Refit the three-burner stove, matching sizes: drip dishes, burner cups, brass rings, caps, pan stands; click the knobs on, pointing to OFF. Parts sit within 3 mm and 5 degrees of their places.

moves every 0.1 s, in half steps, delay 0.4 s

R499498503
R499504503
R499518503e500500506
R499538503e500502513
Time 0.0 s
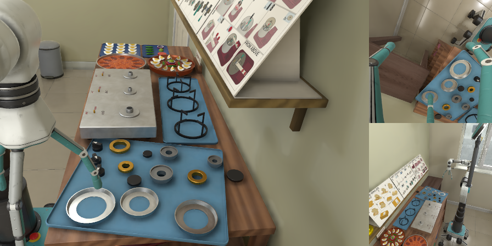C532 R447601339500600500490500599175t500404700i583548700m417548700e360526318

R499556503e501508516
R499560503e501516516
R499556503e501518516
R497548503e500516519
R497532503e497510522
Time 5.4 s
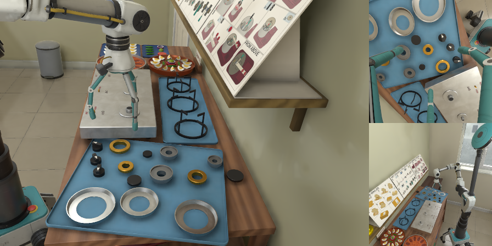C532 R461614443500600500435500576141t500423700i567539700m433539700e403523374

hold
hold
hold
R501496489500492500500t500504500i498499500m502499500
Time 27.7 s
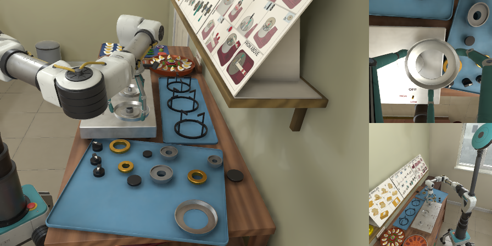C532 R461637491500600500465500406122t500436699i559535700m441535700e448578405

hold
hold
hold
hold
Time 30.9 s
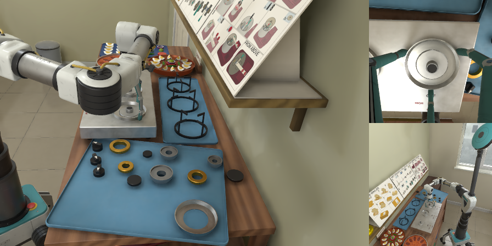C532 R457645503500600500465500406126t500434699i561537700m439537700e453582415

R543464411i495496499m505497499
R556474388501500496500m503498500
R561484376501500496500i499499500
R564488372500500494500
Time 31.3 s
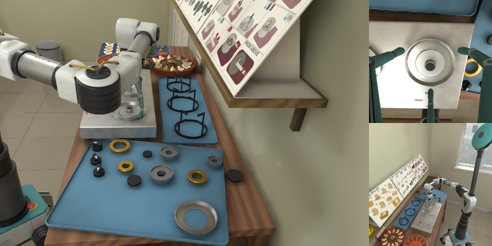C532 R458641502500600500465500406138t500426699i566539700m434539700e452581414

R566492370
R566494370500500494500
R566496370
R566496370500500494500
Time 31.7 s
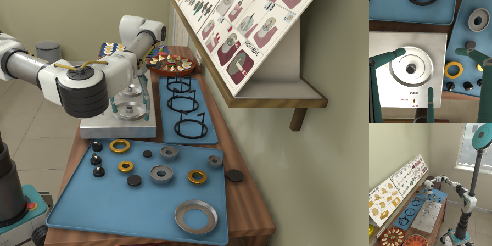C532 R465637490501600500465501406128t500429699i561535699m439536699e446576401

R566496370e439476440
R566496370500500494500e441480447
R566496370
R566498370500500494500
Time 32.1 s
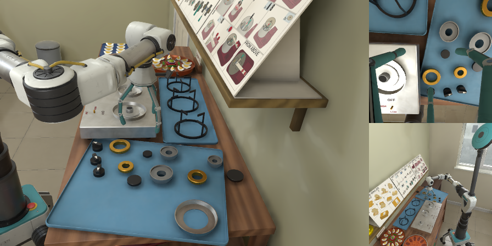C532 R477636467504600501465502406129t500429699i561535700m439536700e435571387

R565498368
R565498368498500494500
R566498370498500494500
R566502370500500494500
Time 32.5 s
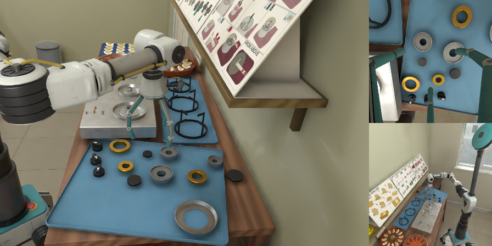C532 R488636448506600501465503406129t500429699i561535700m439536700e426567378

R566506370500500494500e486502490
R566512370500500494500
R564520372500500494500
R560534378498500494500
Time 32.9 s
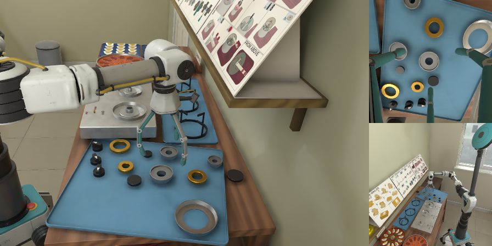C532 R498636428509600501465504406129t500429699i561535700m439536700e420565373

R556546388498500494500
R543550411
R530548436499500496500
R516532464
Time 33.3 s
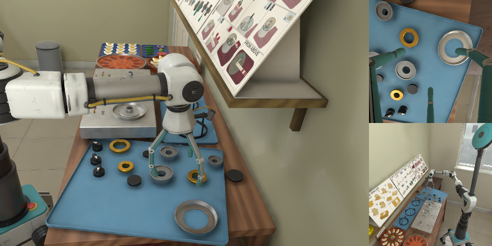C532 R509638408511599502466505406129t500429699i561535700m439536700e418565372

hold
hold
hold
hold
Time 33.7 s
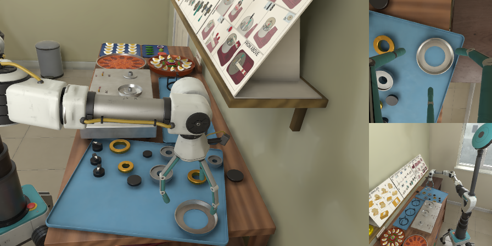C532 R517646393513599502466506406129t500429699i561535700m439536700e420566373

hold
hold
hold
R497496503
hold
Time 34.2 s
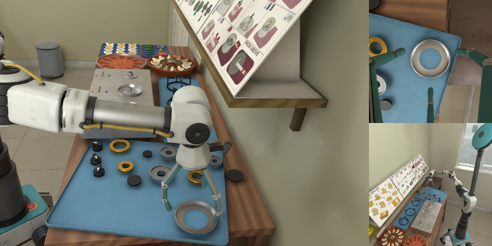C532 R518648391514599501466506406129t500429699i561535700m439536700e420566373

hold
R499508503501500502500
R501520502499500504500
R504540501499500509500
R507554502498500513500
R507558502499500515500
R505550503499500515500
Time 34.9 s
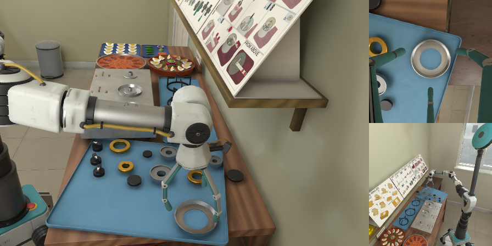C532 R519649391513599501466506406129t500429699i561535700m439536700e420566373

R503536501498502513500
R498522501499500511500
R497512503
R496504501499500504500
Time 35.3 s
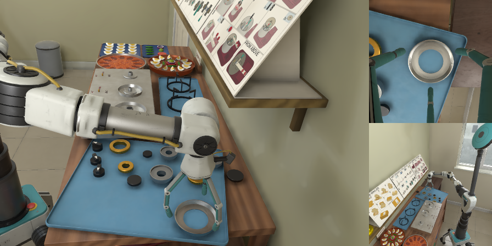C532 R520657391506600501465503406129t500429699i561535700m439536700e425568377

hold
Rt500504500i498499500m502499500
Rt500509500i493496500m507496500
Rt500513500i490494500m510494500
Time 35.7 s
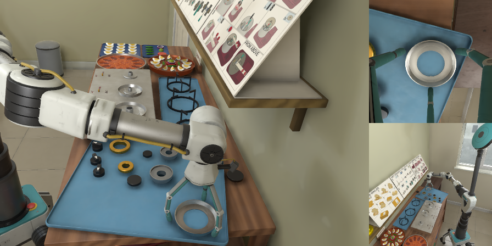C532 R520661391501600500465501406129t500429699i561535700m439536700e430571381

Rt500512500i490494500m510494500
Rt500502500i499499500m501499500
Rt500507500i490493500m509494500
Rt500514500i481488500m518489500
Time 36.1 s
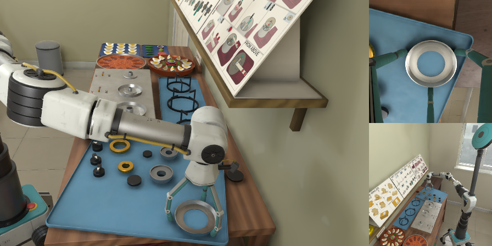C532 R520662391500600500465500406118t500436699i557533700m443533700e431571382

Rt500519499i476485499m523487499
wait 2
R496494501t500517500
R496488501501500496500
R494478500501500489500
R489458499501500483500
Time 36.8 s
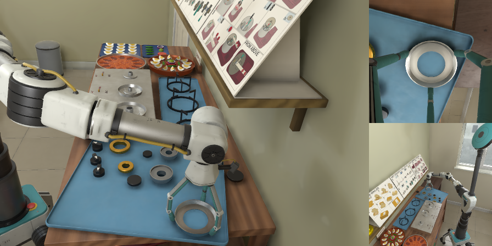C532 R520662391500600500465500406110t500440699i554532700m446532700e431571382

R485440500502500479500e454484460
R485436500502500480500e455486464
R487442500503500484500
R492462501
R494478500
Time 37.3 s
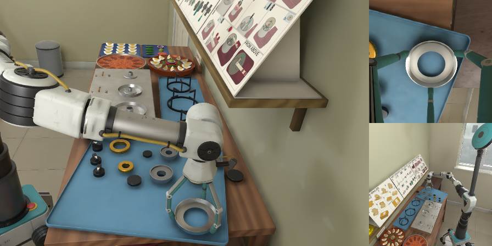C532 R519659391505600500465502406111t500440699i554532700m446532700e428570379

hold
R496494501
hold
hold
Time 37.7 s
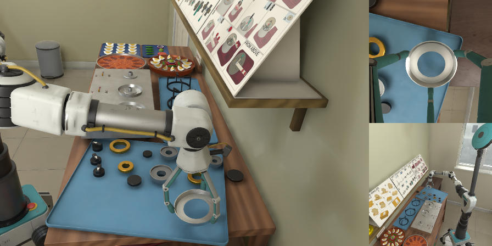C532 R519651391513599501465506406111t500440699i554532700m446532700e421567374

R495478504m523488499
R493456511
R487422525
R480396544
R473388567498500501500
R465390589
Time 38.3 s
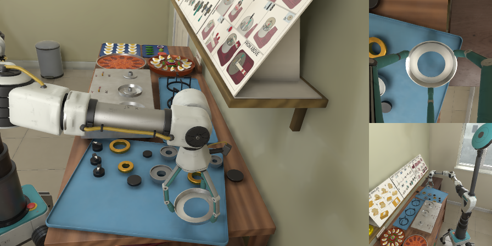C532 R519650391514599502465506406111t500440699i554532700m446532700e420567373

R459408608499500503500
R452424620
R449444630499500504500
R447462637e533516523
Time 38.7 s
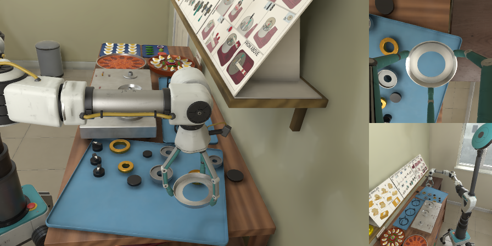C532 R517637396514599502465506406110t500440699i554532700m447532700e419565373

R446478641
R447488643501500504500
R445492644
R443494644501500504500
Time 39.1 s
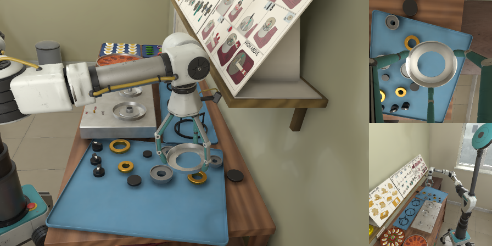C532 R510625413513599501465505406110t500440699i554532700m447532700e421564374

R443496644
R445496644499500504500
R445498644
R445498644
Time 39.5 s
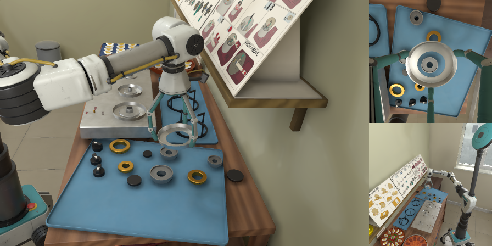C532 R503623435511599501465504406110t500440699i554532700m447532700e427567378

R445498644501500504500
R443496644e564520589
R445496644
R445496644501500502500
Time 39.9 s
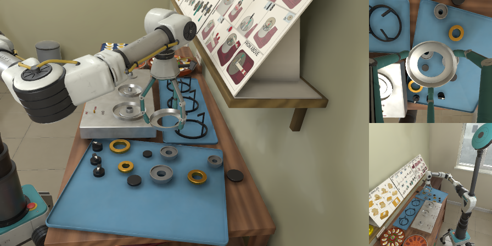C532 R495623457509600500465504406110t500440699i554532700m447532700e436571387

R445496644501500502500
R445496644501500504500
R445496644
R443498644501500504500e541506621
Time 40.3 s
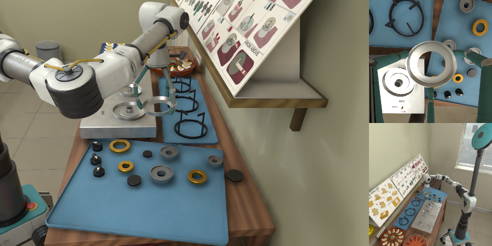C532 R486623479508600501465503406110t500440699i554532700m447532700e446574400

R443498644e534492621
R443498644499498503500e529476623
R445496644e522472623
R445496644501500502500e515464627
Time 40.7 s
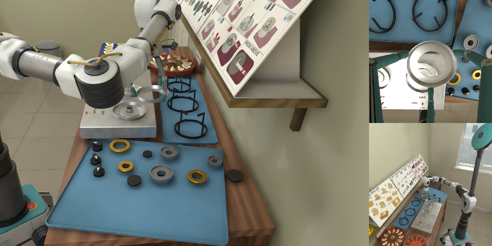C532 R479623501506600501465503406110t500440699i554532700m447532700e454577418

R445496644501500502500e508470625
R444496642
R444498642501500502500
R444502642501500502500
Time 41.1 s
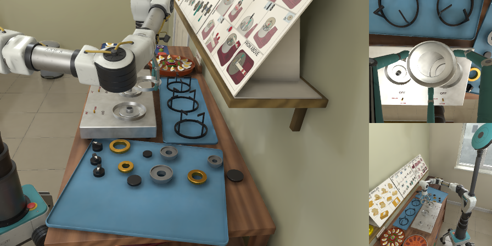C532 R470623523505600500465502406110t500440699i554532700m447532700e459575438

R446510641
R446520639501500502500
R447534637i477486499m523489499
R448546634501500502500
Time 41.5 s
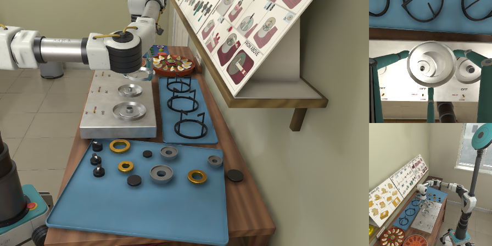C532 R462623544503600500465501406110t500440699i554532700m447532700e460571458

R449556630503500501500
R451562623503500501500
R459556603503500501500
R468544577
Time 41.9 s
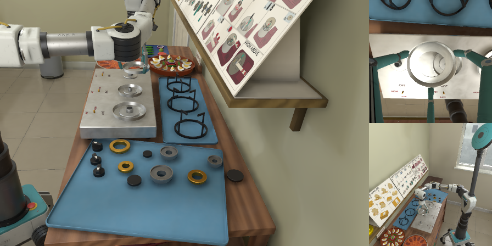C532 R454626566502600499465500406110t500440699i554532699m447532700e456571479

R479528547
R488514523
hold
hold
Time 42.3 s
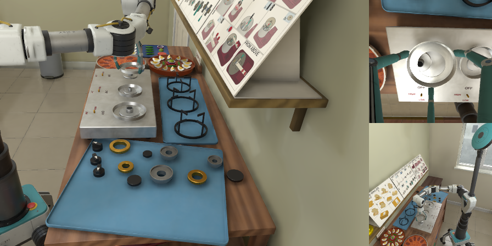C532 R448634583501600499465500406110t500441699i555532699m447532700e449574497

hold
Ri477487499m523487499
hold
hold
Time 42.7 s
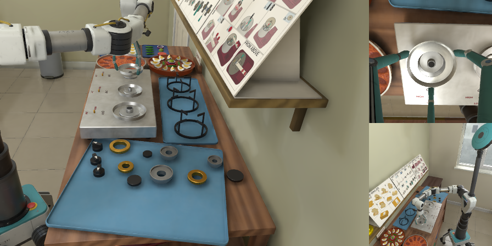C532 R445639591500600500465500406110t500441699i555532699m447533700e446576502

hold
R497496499
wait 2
R495502497
R493510498498500501500
R493522498
R496528499
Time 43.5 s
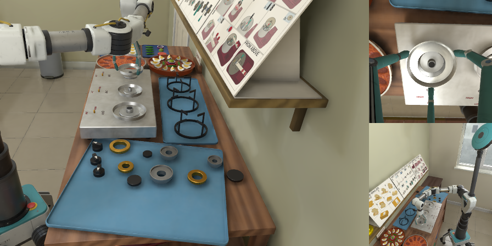C532 R445639591500600500465500406110t500441699i554533699m447532700e446576502

R496530499
R496526499
R496520499
R497512499
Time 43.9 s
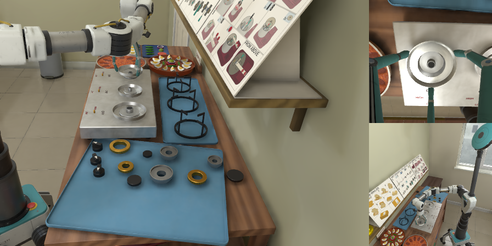C532 R445641591500600500465500406110t500441699i554533699m447532700e446577502

R497506499
hold
hold
hold
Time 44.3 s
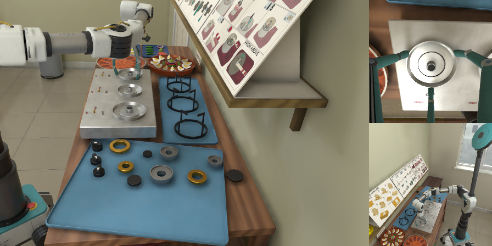C532 R445645591500600499465499406110t500441699i554533699m447532700e446579502

Rt500508500i488493500m512494500
R498496501t500501500i500500501m500500501
Rt500499500i501500500m499500500
R498494501t500498500i501501500m499501500
R496486499t500498500i501501500m499501500
R497476497t500497500i502501500m498501500
R503460482t500490500i507503500m493503500
R513450460501500497500t500504501i499498500m501498500
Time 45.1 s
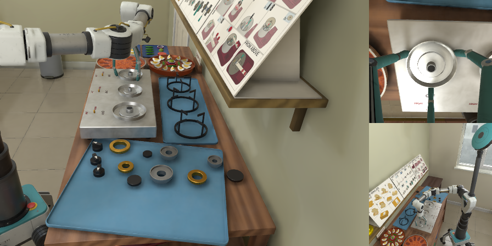C532 R445646591500600499465499406114t500440699i556534700m445533700e446579502

R526454424503498495500t500513501i492494500m508494500
R537464392t500513500
R546476368502498493500t500510500i490494500m509494500
R551484356502498493500t500511500i490494500m510494500
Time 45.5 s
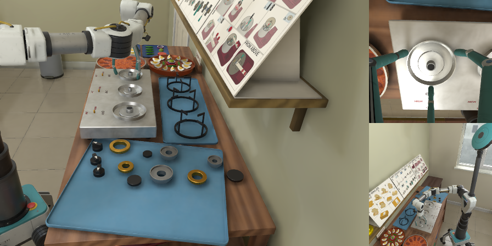C532 R445643590500600499465499406122t500434699i559535700m442535700e446578501

R551490351502496493500t500505500i490494500m510494500
R551494349502496493500t500505500i491495500m504498500
R551496349500496494500i496498500m504498500
R551496349500498494500t500504499i497498499m504498499
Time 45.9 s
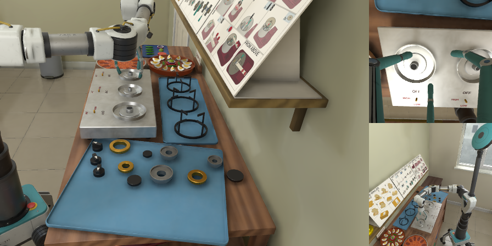C532 R450637577503600501466502406100t500447700i551529700m450529700e453576487

R551496351500498494500t500510498i489494498m514492498
R551496351502498493500t500501500i498499500m502499500
R551496351502498493500t500497501i502501501m498501501
R553496351502496493500
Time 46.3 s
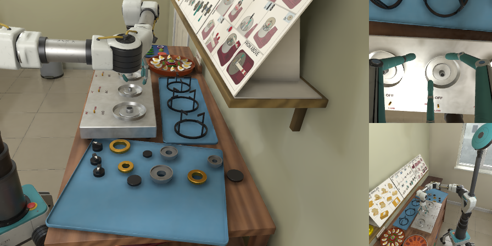C532 R459636554507600503468505406079t500455700i540523700m459524700e460576464

R553498349500496494500
R553498349500496494500
R551498351501498491500
R551496351501498491500
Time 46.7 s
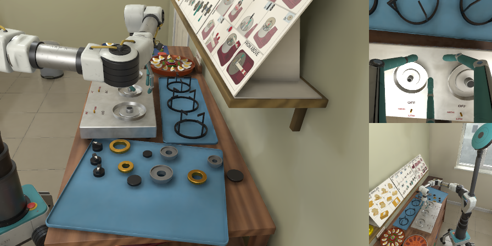C532 R468636532510599504469507405070t500458699i536521699m464521699e460576440

R551500351501498491500
R551506351502498493500
R551516351502498493500
R552524353502498493500
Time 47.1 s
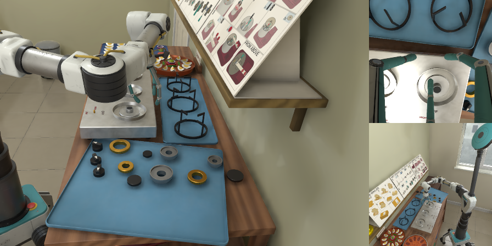C532 R477636509514599506471509405074t500456700i538522700m463522700e454576417

R551532356501498491500
R549538363501498491500
R540536382
R530528409501498496500
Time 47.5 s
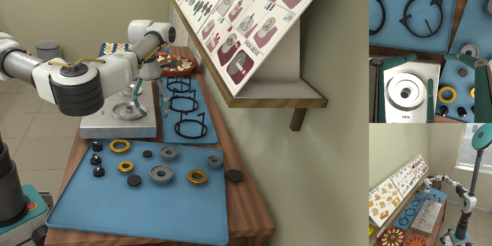C532 R485637486518598507472512405074t500456700i538522700m463522700e444574397

R518518444
hold
R501502489499500498500
hold
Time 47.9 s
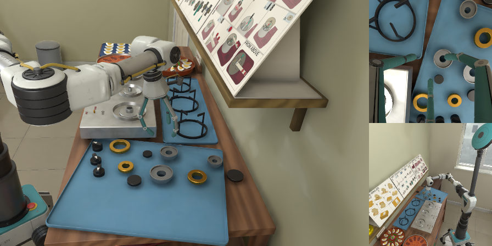C532 R494643465521597509474514404074t500456700i538522700m463522700e432571383

hold
hold
hold
hold
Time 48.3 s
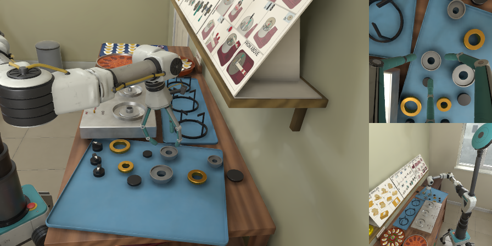C532 R496646458522597509475514404074t500456700i538522700m463522700e428570380

R497496503
hold
hold
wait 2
R501506502499500503500
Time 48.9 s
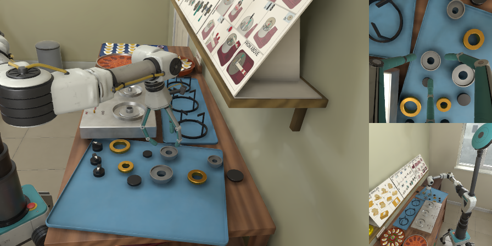C532 R496646458522597509475514404074t500456700i538522700m463522700e428569379

R503518501499500504500
R505536503497500509500
R508548504495500512500
R508552504494500514500
R508552504493500517500
R505542503492500519500
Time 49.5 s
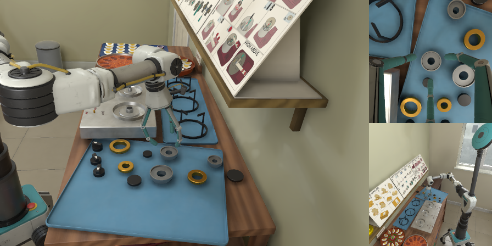C532 R497647458522597508475514404074t500456700i538522700m463522700e429570380

R505534503490500522500
R503522503492500521500
R503514501493500519500
R501506502495500512500
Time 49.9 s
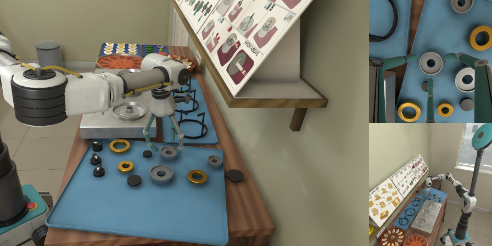C532 R498654459514599506474509404074t500456700i538522700m463522700e433572384

hold
R496498501
Rt500503500i497499500m503498500
Rt500509500i493496500m507496500
